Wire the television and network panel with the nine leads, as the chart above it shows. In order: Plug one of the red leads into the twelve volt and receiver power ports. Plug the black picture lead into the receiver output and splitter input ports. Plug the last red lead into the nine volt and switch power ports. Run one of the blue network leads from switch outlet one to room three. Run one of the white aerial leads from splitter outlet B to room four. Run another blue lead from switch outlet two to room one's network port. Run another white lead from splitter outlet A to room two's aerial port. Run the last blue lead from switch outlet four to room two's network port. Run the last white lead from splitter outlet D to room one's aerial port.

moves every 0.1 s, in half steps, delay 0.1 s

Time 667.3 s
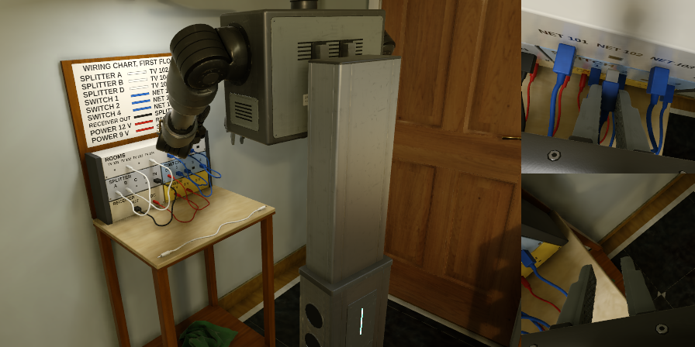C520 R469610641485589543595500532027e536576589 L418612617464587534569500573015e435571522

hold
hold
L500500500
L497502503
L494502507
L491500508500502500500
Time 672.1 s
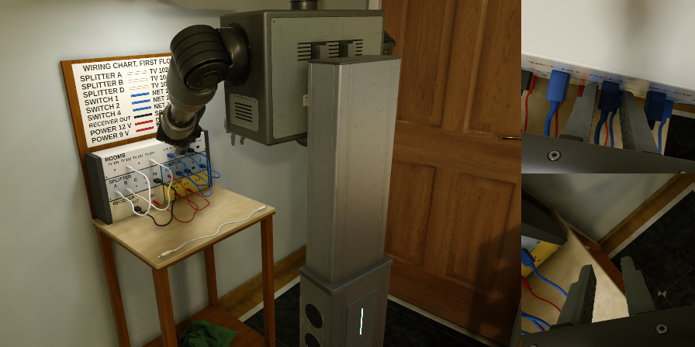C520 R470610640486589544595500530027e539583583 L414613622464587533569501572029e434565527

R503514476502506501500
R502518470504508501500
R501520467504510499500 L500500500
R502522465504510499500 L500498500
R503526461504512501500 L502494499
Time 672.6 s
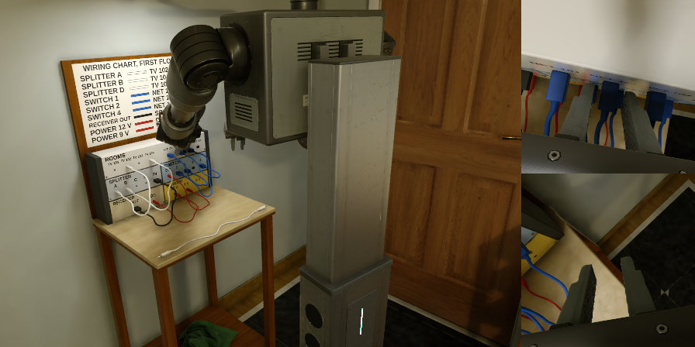C520 R470614634488587547597500524027e543585582 L414613622464587533569501572029e434565527

R504528457504512501500 L508486494499500498500
R502526455504512501500 L514470487
R504526455504512501500 L523456477500498500500
R504526455506512500500 L536452462500492500500
R504526455506514500500 L546458447500486500500
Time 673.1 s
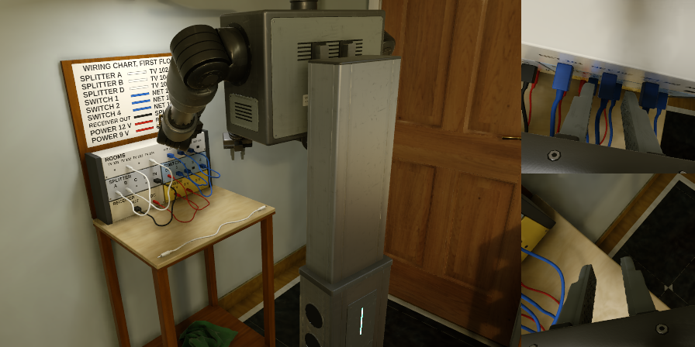C520 R471621623493585551599500514027e547588581 L417607619465588533569501572029e435567525

R504526457504514501500 L550474435500482500500
R505526460504514501500 L540494424499478502500
R507526462504514501500 L520514414499476502500
R508526465502514499500 L497528408499474502500
R510526465502514499500 L475538404499472504500
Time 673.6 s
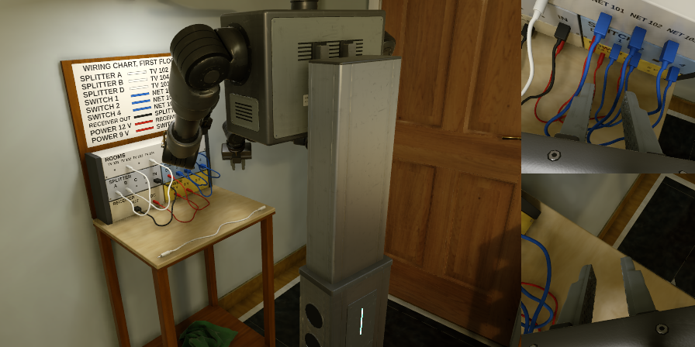C520 R472628612500583556600500501027e547588580 L427602602459587527556500583029e439580515

R511524468502514499500 L461542402499470504500
R514524473502516501500 L457544401499472504500
R517524476502516501500 L459544401499472504500
R521524479502518499500 L460546399501472504500e461524416
R520522481502518499500 L459544401501472504500e461518416
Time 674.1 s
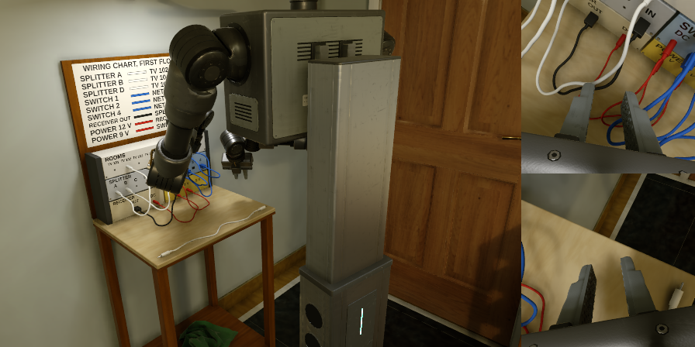C520 R475635604508581557599500487027e547590577 L418612576451586516534502594029e432590496

R520522481502518499500 L457542403501472504500e467512418
R522524481502518501500 L457544401499472502500e471510419
R523522484502518501500 L461542404499472502500e473506420
R523522484502518499500 L463542402501472504500e477504421
R521522483502518499500 L470542408501472504500e483500427
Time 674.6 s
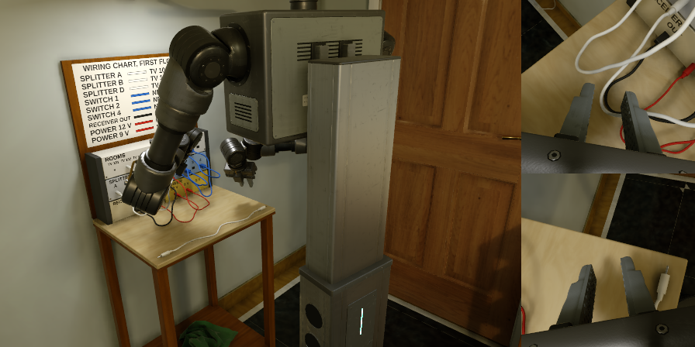C520 R481641599518580557596500471027e547591575 L407624551446584504510501600029e423593474

R521522483501518498500 L480544417500472500500e491502437
R522522481500518500500 L494544426501468496500
R522524481502518501500 L510544436502466494500
R522524481502518499500 L525544449504466493500
R521522483502518499500 L533546455504464493500
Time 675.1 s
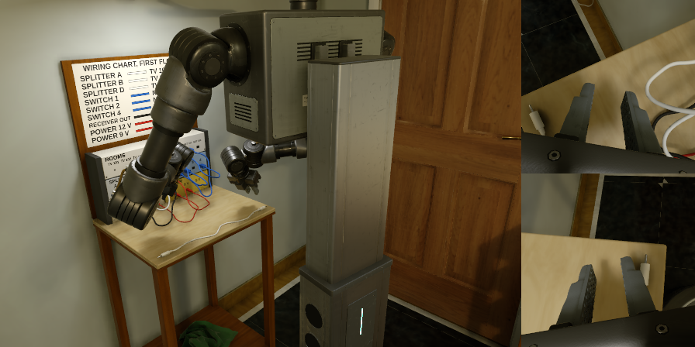C520 R487647595528579555589500455027e548593572 L403635529447584490482500598029e422594458

R519518485502516499500 L537546457503464490500
R518518487502514501500 L537546457503464490500
R516516486500512500500 L537546458503464490500
R516516488500512500500 L536544460503464490500
R511512491500510500500 L535538466505468491500
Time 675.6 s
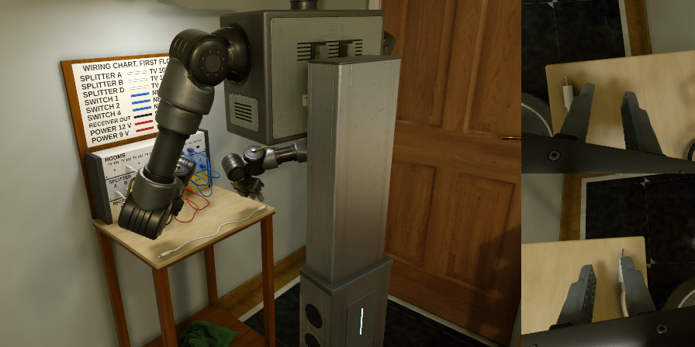C520 R492652591536578551582500443027e548594569 L412647518459589478451499587029e430598452

R508508494500506500500 L529530473504476493500
R506506493500506500500 L518522480502484494500
R505506495e499498504 L512514487501490498500
L506506493500494500500
L501502498500498500500
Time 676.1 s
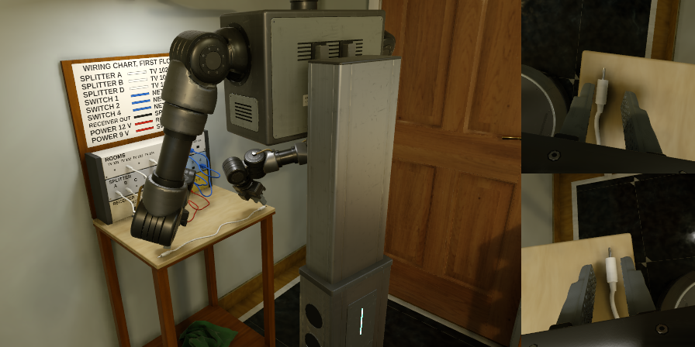C520 R494654589539578549578500438027e548595568 L419655511470591473435501576029e437600449

hold
hold
R500500500501500498495 L500498500500500500493
R500502500501504498500 L500502500499496502500
R500506500500508500500 L500506500499492502500
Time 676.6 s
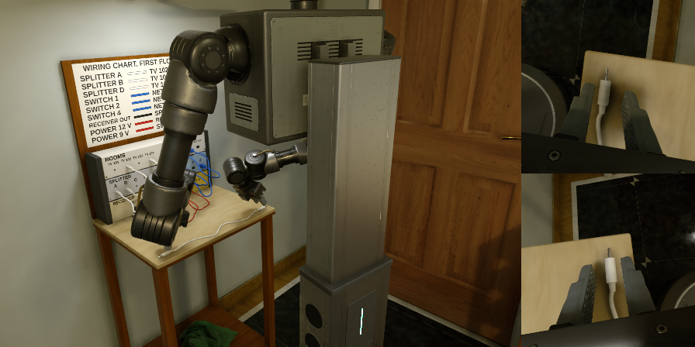C520 R494655589539578549578500438027e548595568 L419655511470591473434501575029e437600448

R500508500502510501500 L502508499497490503500
R500510500502510501500 L503508497497490503500
R498510499502508499500 L501510496497492503500
R500510500503506497500 L501510498497496503500
R500508500503502497500 L500510500496498505500
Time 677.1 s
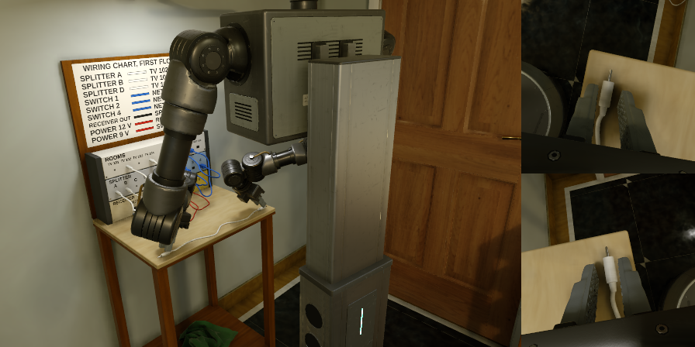C520 R494657589544577547573500432022e545594567 L419657510470590468428500569022e436600450

R501508502505500495500 L498510499496500505500
R501510502505500495500 L498510499497500503500
R502510501505500495500 L501510498495500503500
R500500500500500500500 L500500500500500500500
hold
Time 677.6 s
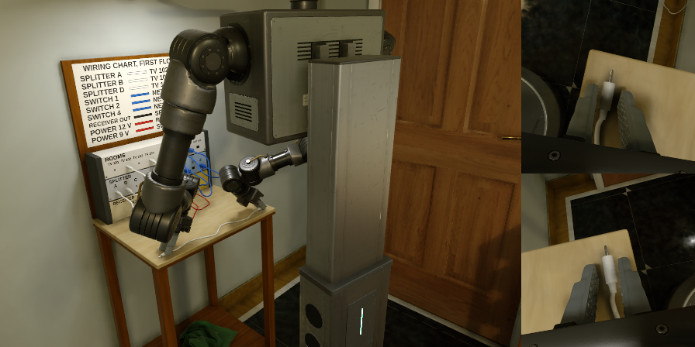C520 R494659589547573550572500431022e541593566 L419660510467588465428500569022e435600453

hold
hold
hold
hold
R500500500500498500500
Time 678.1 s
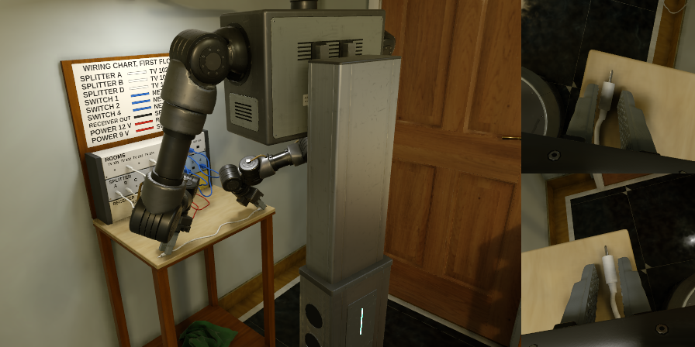C520 R494659589547574549572500431022e542593566 L419659510467588466428500569022e435600452

R502502501502494499500 L501502498499500502500
R502506501503490497500 L501506498498500501500
R502506501503488497500 L500506500498500501500
R500506500503488497500 L500506500498500501500
R500506500502488499500 L500506500
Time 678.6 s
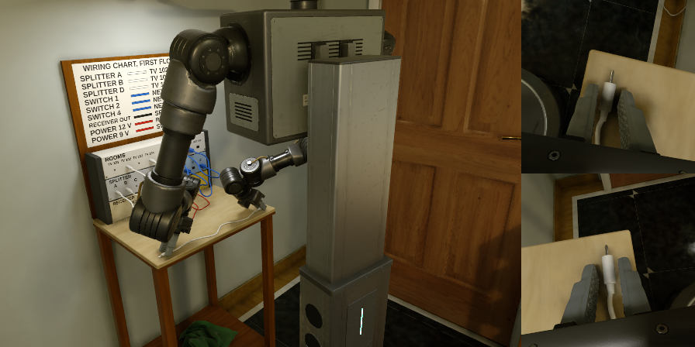C520 R494660589544572554577500437022e542593567 L419660510466587465428500569022e435600453

R500504500502492499500 L500504500499500502500
hold
hold
R501500498500500500478 L500500500498500499478
hold
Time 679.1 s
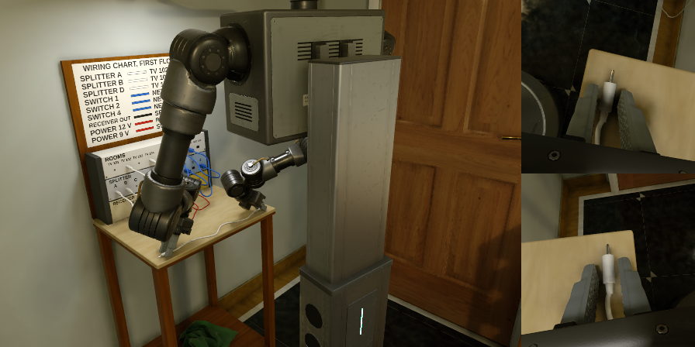C520 R494661589542571557580500440022e542593567 L419661510465587464428500569022e434600453

L502500501500500500500
hold
L501500498
hold
hold
hold
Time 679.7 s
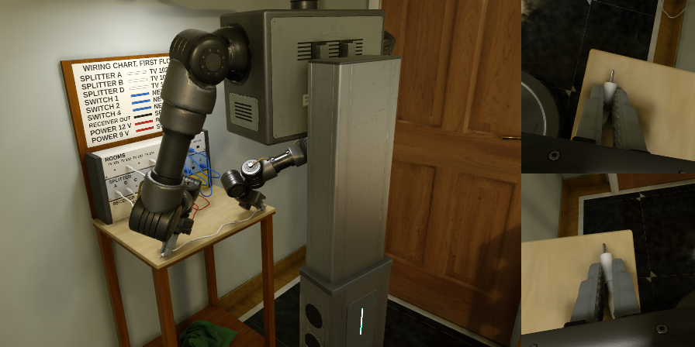C520 R494661589542571557580500440010e543593567 L419661510465587464428500569011e435600454

R499494502498498501500 L500494500502502499500
R498488501495494503500 L499488502503506497500
R495480503493488504500 L499480504504512495500
R493474504493482504500 L498474508505516495500
R489466509493476504500 L495468511505524497500
R485464510493470502500 L492466514503530497500
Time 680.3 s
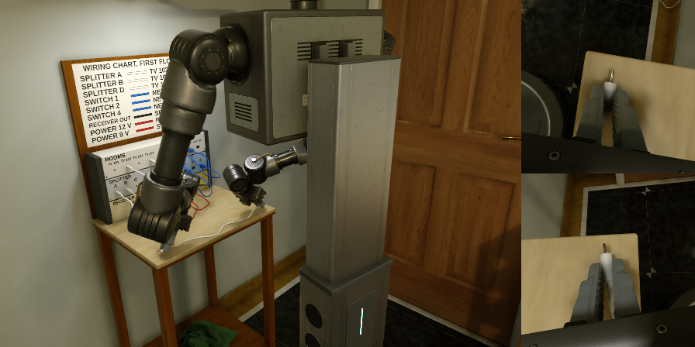C520 R493657590536574557585500447010e547594570 L419657511466589469433500574011e434600451

R479464515494466500500 L487468517501534498500
R477466516496464501500 L484470518499536502500
R475466516496464501500 L486470521501536504500
R477468516496464501500 L486470521499536502500
R477466516496462501500 L486470521499536502500
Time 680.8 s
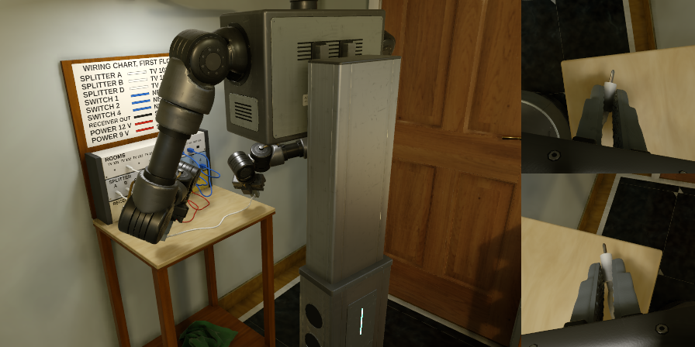C520 R488648593517578561597499475010e553592576 L415649515458589482459499591011e430598448

R477466516496462501500 L486470521499536502500
R475466514496464501500 L488470520499536502500
R475466514498464501500 L486470519499538502500
R475466514498462501500 L486472519501538502500
R477468514496464501500 L486470521501536504500
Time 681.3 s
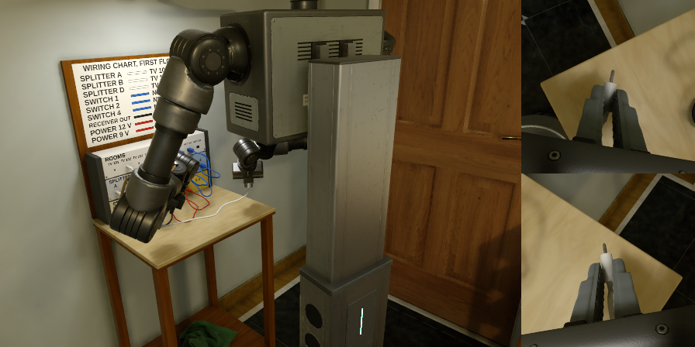C520 R481639597496580560600499509010e558590581 L412641521453588496491500600011e426596446

R480472511496468501500 L488470521499536504500
R485476510498472499500 L490470520499536502500
R490482507498480499500 L491474518499532502500
R493488504498486499500 L492478514499528502500
L493484510501520502500
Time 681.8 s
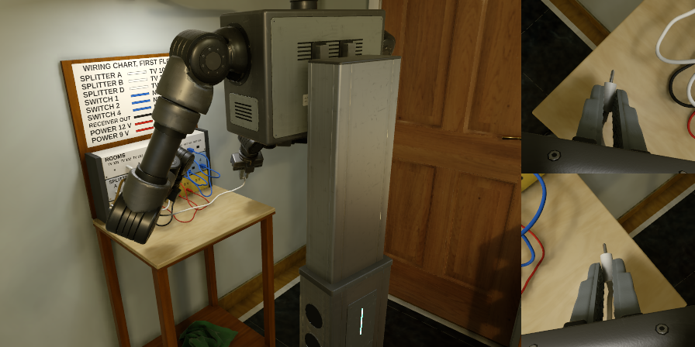C520 R477632600480582554594500535010e562591582 L409634526452587511523500597011e426595443

R498496501 L496490507502512501500
L497494503500506500500
hold
hold
hold
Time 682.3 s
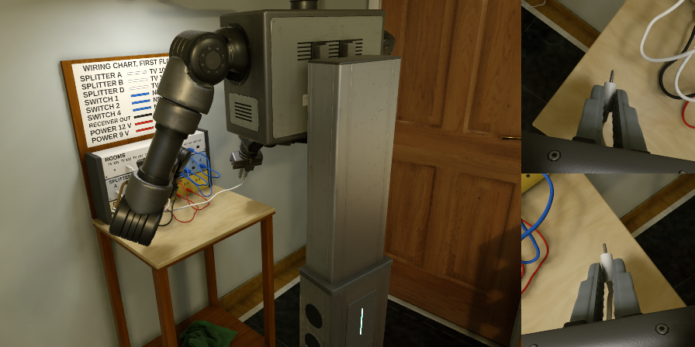C520 R476631600478582553593500538010e562591581 L408631528453587517533500594011e428596442

R502500501 L499500502
R504500501 L501500504 B500500502
R505500504 L503500505500502500500 B500500505
R507500504500502500500 L503500505 B500500509
R508500502 L504500507500502500500 B500500511
R512500503500504500500 L505500512500504500500 B500500513
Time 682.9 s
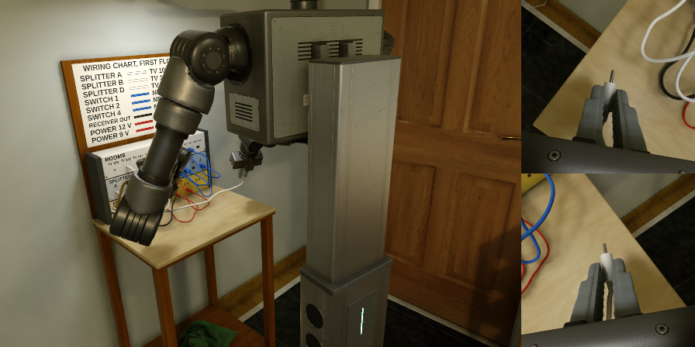C520 R475631600478582553592500539010e562591582 L408631527453587516533500594011e428596442

R517500507500504500500 L506500516 B500500515
R522500510500504500500 L509500521500506500500 B500500518
R526500511500506500500 L511500526500506500500 B500500519
R529500515500508500500 L512500530500508500500 B500500521
R531500515500508500500 L512500532500508500500 B500500521
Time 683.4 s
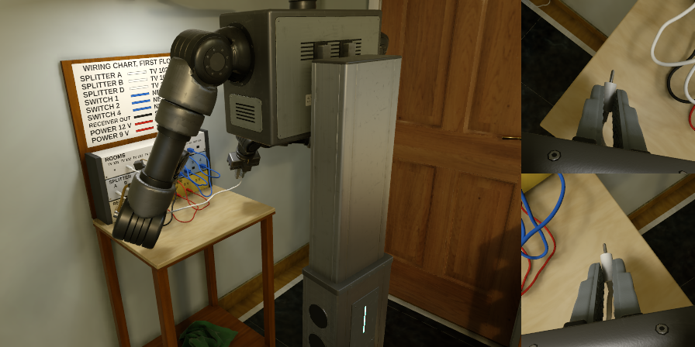C520 R473631598477582552591500541010e559592583 L407631524453587515531500595011e430596440

R533500516500508500500 L513500535500508500500 B500500522
R536500519500508500500 L514500537500508500500 B500500523
R538500519500508500500 L514498537500510500500 B500500523
R539500517500508500500 L516500540500510500500 B500500523
R538500519502510501500 L514498539502510501500 B500500523
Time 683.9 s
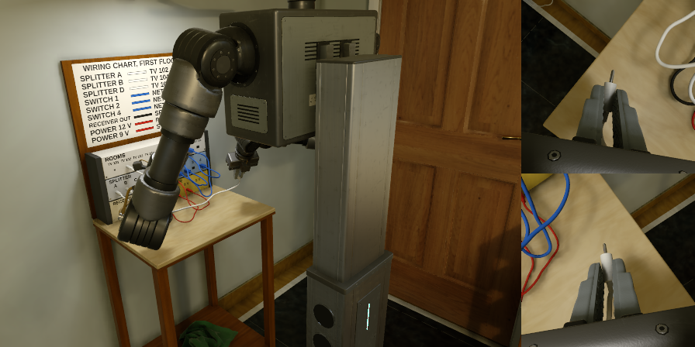C520 R472631598476582552591500541010e558593585 L406631523453587515530500595011e433597439

R538502519501510498500 L514500539500510500500 B500500522
R538500519501510498500 L514500539500510500500 B500500521
R537500517500508500500 L516500540500508500500 B500500519
R536498519502508501500 L514500537500508500500 B500500518
R534500518500508500500 L513498535500508500500 B500500516
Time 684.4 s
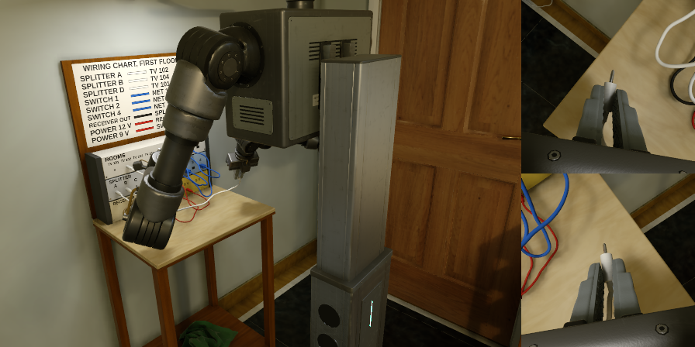C520 R472631598476582552591500541010e558593588 L406631523452587515530500595011e435597440

R530500513500508500500 L512500530500508500500 B500500514
R528500512500506500500 L511498528500506500500 B500500512
R524500511500506500500 L510500524500506500500 B500500509
R520500510500504500500 L509500521500506500500 B500500506
R516498509500504500500 L506500516 B500500503
